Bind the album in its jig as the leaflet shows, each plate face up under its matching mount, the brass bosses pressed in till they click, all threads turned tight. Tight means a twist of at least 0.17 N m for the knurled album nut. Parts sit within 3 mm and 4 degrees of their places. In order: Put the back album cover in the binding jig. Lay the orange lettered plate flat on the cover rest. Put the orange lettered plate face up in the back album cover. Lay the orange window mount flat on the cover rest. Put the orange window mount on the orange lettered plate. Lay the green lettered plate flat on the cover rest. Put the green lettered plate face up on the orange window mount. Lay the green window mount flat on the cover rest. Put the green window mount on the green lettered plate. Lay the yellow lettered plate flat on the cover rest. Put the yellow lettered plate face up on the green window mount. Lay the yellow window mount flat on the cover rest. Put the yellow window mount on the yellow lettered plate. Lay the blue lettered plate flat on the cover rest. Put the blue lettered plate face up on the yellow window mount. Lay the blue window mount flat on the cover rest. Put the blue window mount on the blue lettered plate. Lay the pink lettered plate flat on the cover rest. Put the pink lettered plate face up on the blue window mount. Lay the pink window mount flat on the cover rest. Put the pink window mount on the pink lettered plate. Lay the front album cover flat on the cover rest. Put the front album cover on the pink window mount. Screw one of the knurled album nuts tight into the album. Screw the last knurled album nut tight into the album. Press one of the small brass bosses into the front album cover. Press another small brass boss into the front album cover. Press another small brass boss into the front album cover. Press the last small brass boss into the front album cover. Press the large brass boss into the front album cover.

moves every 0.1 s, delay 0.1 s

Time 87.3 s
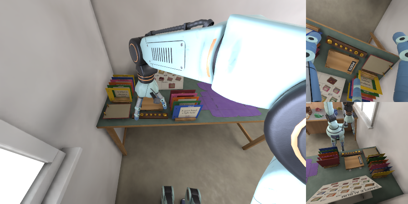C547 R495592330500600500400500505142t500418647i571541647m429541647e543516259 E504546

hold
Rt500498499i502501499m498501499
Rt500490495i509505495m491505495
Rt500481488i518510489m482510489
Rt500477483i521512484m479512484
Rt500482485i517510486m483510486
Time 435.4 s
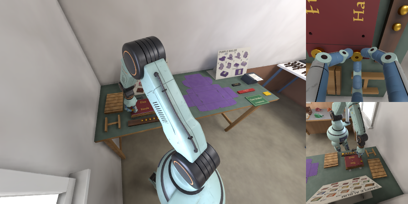C550 R460666369500600500470500405019t500482646i515508646m486509646e494538324 E457550

R500500500500556500500
R500500500500554500500
R500500500500555500500
R500500500500556500500
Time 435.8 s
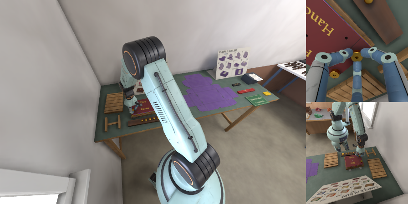C550 R460666369500600500409500459018t500482646i515508646m486509646e494538324 E457550

R500500499500555500500
R500500499500555500500
R500500500500554500500
R500500500500554500500i484490491m515489491
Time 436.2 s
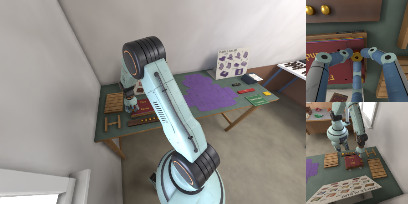C550 R460666369500600500414500551018t500483646i515508646m485509646e495538324 E457550

R500500499500555500500
R500500499500555500500
R500500500500555500500
R500500500500555500500
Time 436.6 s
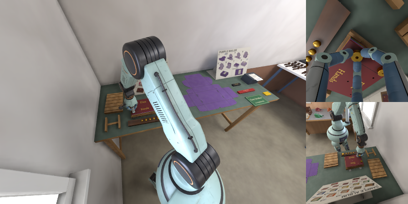C550 R460666369500600500471500596018t500483646i515508646m485509646e495538324 E457550

R500500499500554500500
R500500499500554500500
R500500499500556500500
R500500500500555500500
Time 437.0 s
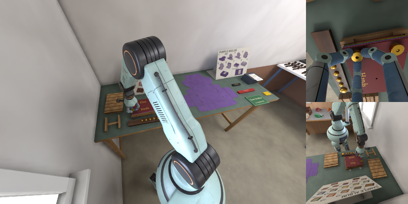C550 R460666369499600500552500585018t500483646i515509646m485509646e495538324 E457550

R500500500500555499500i483490490m514488490
R499500499500555499500
R499500499501555500500
R500500500501556500500
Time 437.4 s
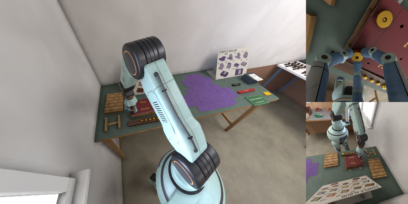C550 R460666369500600500598500518018t500483646i515509646m485509646e494538324 E457550

R500500500500555500500
R500500500500551500500
R500500500500532500500
hold
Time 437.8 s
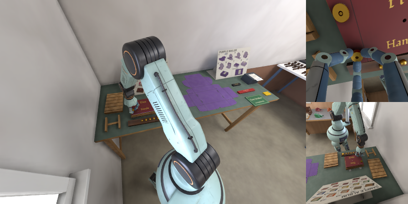C550 R460666369500600500580500440018t500483646i515508646m485509645e494538324 E457550

Rt500512495i486491492m512490493
Rt500510496i489493494m509491495
Rt500508497i491494496m507493496
Rt500503499i497498499m503498499
Rt500499500i501501500m500501500
Rt500497500i503502500m498502500
R500500500500496500500t500496499i504502499m496502499
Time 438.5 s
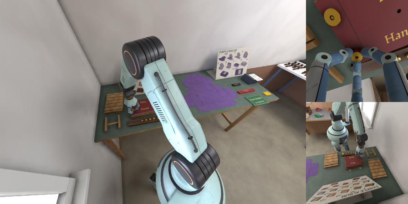C550 R460666369500600500574500433022t500481647i516509647m484510646e494538324 E457550

R500500500500476500500
R500500500500455500500t500497500m498501500
R500500500500446500500i502501501m498501501
R500500500500445500500
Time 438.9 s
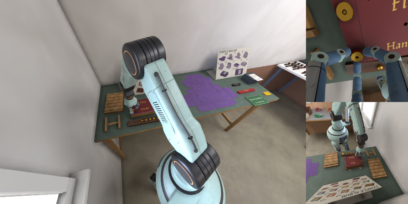C550 R460666369500600501596500473029t500477646i520511646m481511646e494538324 E457550

R500500500500445500500
R500500500500446500500
R500499500500446500500m499500500
R500499500499445500500
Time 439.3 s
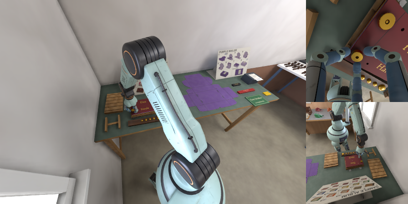C550 R460666369500600501584500554031t500476647i521512647m480512646e495538324 E457550

R500500500499445500500
R500500500500444500500
R500500500500445500500
R500500500500445500500
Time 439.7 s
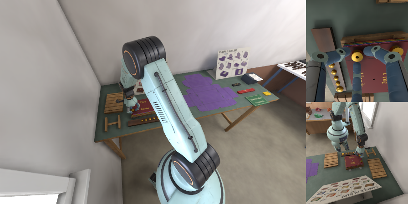C550 R460665369500600500515500599032t500476647i521512647m479512646e495538324 E457550

R500500500499446500500
R500500500499446500500
R500500500500444500500
R500500500500444500500
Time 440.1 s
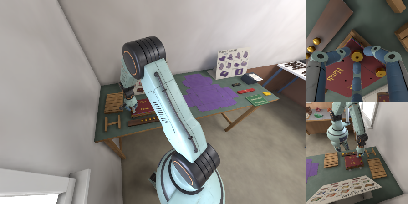C550 R460665369500600500446500584032t500476647i521512647m479512646e495538324 E457550

R500500500499446500500
R500500500499445500500
R500500500500446500500
R500500500500445501500
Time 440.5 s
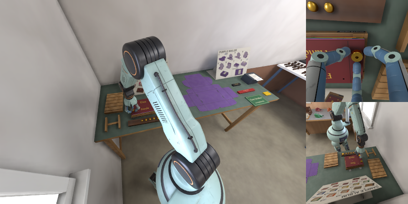C550 R460665369500600499400500504032t500476647i521512647m479512646e494538324 E457550

R500500500500444500500
R500500500500445500500
R500500500500446500500
R500500500500445500500
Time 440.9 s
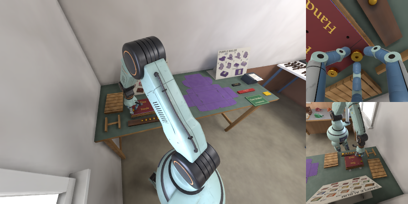C550 R460665369500600500424500435032t500476647i521512647m479512646e494538324 E457550

R500500500500445500500
R500500500500446500500
R500500500500446500500
R500500500500449500500
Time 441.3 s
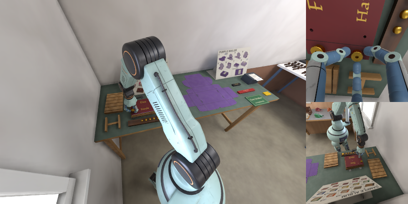C550 R460665369501600500507500400032t500476647i521512647m479512646e494538324 E457550

R500500500500467500500
hold
hold
hold
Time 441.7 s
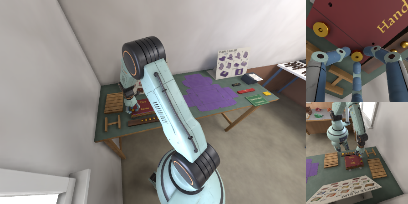C550 R460665369501600501545500411032t500476647i521512647m479512646e494538324 E457550

Rt500505500i495498500m504498500
hold
Rt500505500i495497500m504498500
R500500500500501500500t500505500i495497500m504498500
Rt500501500i499499500m504498500
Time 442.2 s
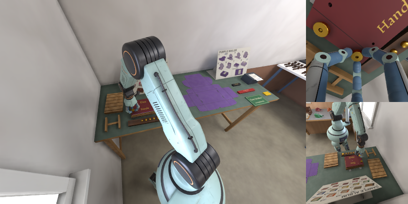C550 R460665369501600501545500411023t500481647i517510647m483510646e494538324 E457550

R500500499500505500500t500501499i498499499m501500500
R500500499500524500500t500506497i491495496m506496497
R500501500500544500500t500512495i486492493m511493494
R500501500500553500500t500513495i485492492m512492493
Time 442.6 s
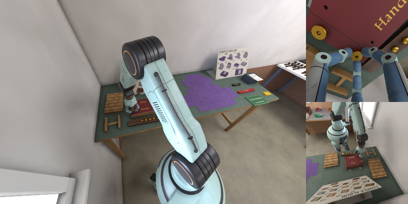C550 R460665369501600500530500404021t500481647i516509647m484509647e494538324 E457550

R500500500500555500500t500513494i484491491m513492492
R500500500500556500500t500514493i482490490m515491491
R500500500500555500500t500515493i482490489m515490491
R500500500500555500500
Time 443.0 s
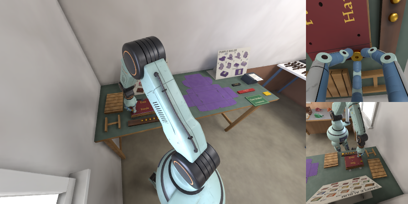C550 R460666369500600500441500420019t500483646i515508647m485509646e494538324 E457550

R500500500500554500500
R500500500500554500500
R500500500500555500500
R500500500500556500500
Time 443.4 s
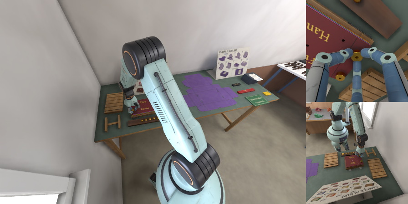C550 R460666369500600500400500490018t500483646i515509646m485509646e494538324 E457550

R500500500500555500500
R500500500500555500500
R500500500500555500500
R500500499500556500500
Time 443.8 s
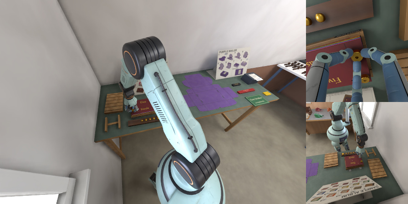C550 R460666369500600500419500559018t500483646i515509646m485509646e494538324 E457550

R500500499500555500500
R500500500500555500500
R500500500500554500500
R500500500500556500500
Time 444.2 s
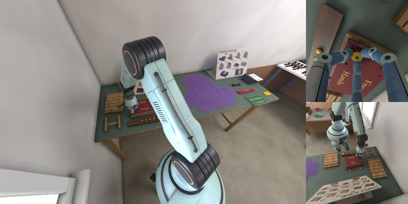C550 R460666369500600500501500600018t500483646i515509646m485509646e495538324 E457550

R500500500500556500500
R500500500500555500500
R500500499500555499500
R500500499500556499500
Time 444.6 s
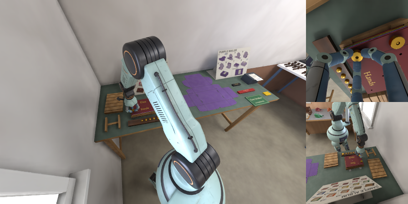C550 R460666369499600500568501573018t500483646i515509646m485509646e495538324 E457550

R500500500501556500500
R500500500501555500500t500514493i483489490m515489491
R500500499500555500500
R500500500500554500500
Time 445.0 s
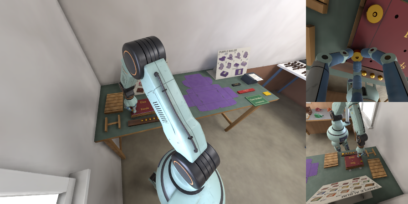C550 R460666369500600501599500486018t500483646i515509647m485509646e494538324 E457550

R500500500500551499500
R500500500500532499500
R500500500500510500500
Rt500512495i485491492m512490493
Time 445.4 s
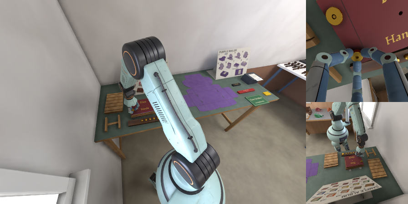C550 R460666369500600500575500433018t500483646i515508646m485509646e494538324 E457550

R500500500500500500500t500510496i487493494m509491495
hold
Rt500508496i490494495m507494496
Rt500503499i497498499m503498499
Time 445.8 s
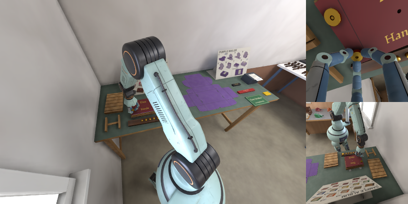C550 R460666369500600500574500433019t500482647i515509647m485508646e494538324 E457550

Rt500499500i501500500m500501500
R500500499500499500500t500497500i503501500m498502500
R500500500500495500500t500495500i504502500m496502500
R500500500500476500500t500495499i505503499m495503499
R500500500500456500500m497502500
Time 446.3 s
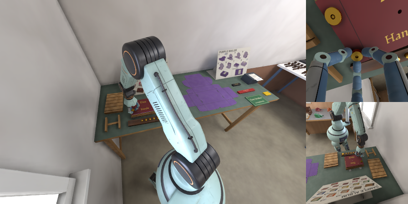C550 R460666369500600500577500436025t500479647i518510647m483510646e494538324 E457550

R500500500500447500500i502501500
R500500500500444500500
R500500500499445500500
R500500500499446500500
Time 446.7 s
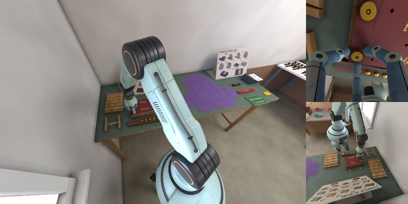C550 R460666369500600501600500506033t500476646i521512647m479512646e494538324 E457550

R500500500500445501500
R500500500500445501500
R501500500500445500500
R500500500500445500500
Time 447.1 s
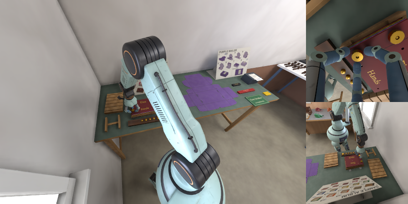C550 R460666369499600500563500578032t500476646i521512647m479512646e495538324 E457550

R500500501500446500500
R500500501500446500500
R500500500499444500500
R500500500499444500500
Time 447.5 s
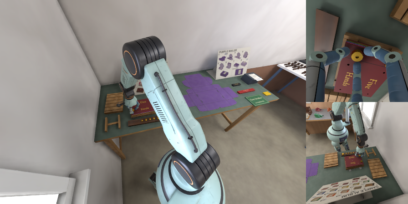C550 R460666369499600500484500599032t500476646i521512647m479512646e495538324 E457550

R500500500500444500500
R500500500500444500500
R500500500500445500500
R500500500500445500500
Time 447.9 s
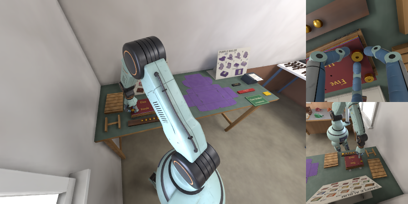C550 R460666369500600500415500553032t500476646i521512647m479512646e495538324 E457550

R500500499500445500500
R500500500500445500500
R500500500500445500500
R500500500500446500500
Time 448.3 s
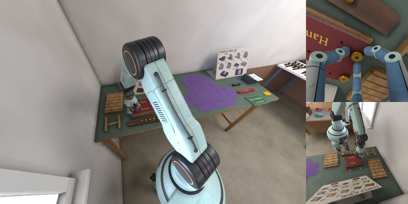C550 R460666369500600500408500462032t500476646i521512647m479512646e494538324 E457550

R500500500500445500500
R500500500500445500500
R500500500500445500500
R500500500500444500500
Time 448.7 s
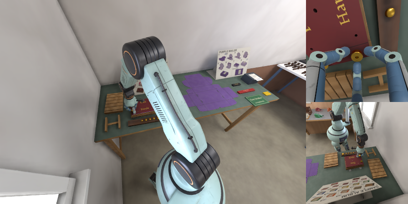C550 R460666369500600500467500406032t500476646i521512647m479512646e494538324 E457550

R500500500500445500500
R500500500500449500500
R500500500500468500500
hold
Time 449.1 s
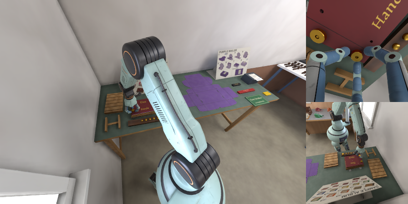C550 R460666369500600500542500409032t500476646i521512647m479512646e494538324 E457550

R500500500500499500500
hold
Rt500504501i495497500m503498501
hold
Rt500504500i495497500m504497500
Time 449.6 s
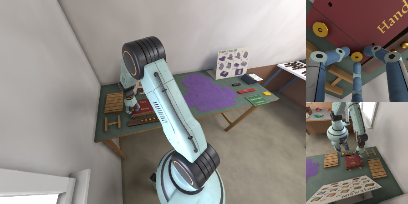C550 R460666369500600500546500411029t500477647i519511647m480512647e494538324 E457550

R500500500500501500500t500506500i495497500m505497500
Ri495497500m505497500
R500500500500501500500t500501500i498499499m502499499
R500500500500505500500t500505497i491495495m508495495
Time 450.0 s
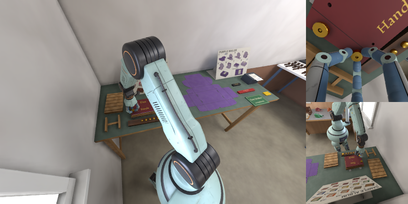C550 R460666369500600500545500411021t500481648i516509648m484510648e494538324 E457550

R500501500500524500500t500511494i485491491m515492491
R500500500500544500500t500514492i481489488m518489489
R500500500500553500500i481491489
R500500500500555500500t500513494
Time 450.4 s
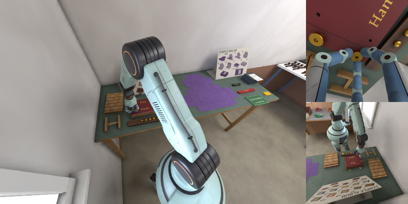C550 R460666369500600500511500401019t500482646i515507647m485510646e494538324 E457550

R500499500500554500500
R500499500500555500500
R500500500500555500500
R500500500500556499500
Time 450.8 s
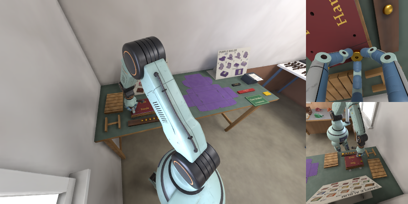C550 R460666369500600500426500433019t500482646i515508646m485509646e494538324 E457550

R501499500500556499500
R501499500500556500500
R500500500500555500500
R500500500500554500500i481492490m515488491
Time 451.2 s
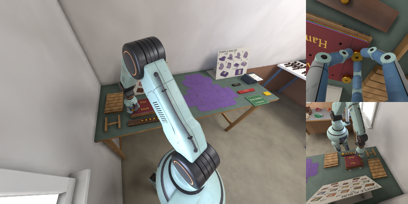C550 R460666369500600500400500502019t500482646i515508646m485509646e495538324 E457550

R500499500500555500500
R500500499500556500500
R501500499500554500500
R501499500500556500500
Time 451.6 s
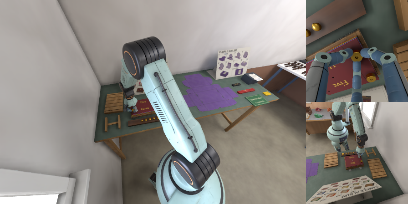C550 R460666369500600500442500582019t500483646i514509646m485509646e495538324 E457550

R500500500500555500500
R500500499500555500500
R500500499500555499500
R500500499500555499500m517489490
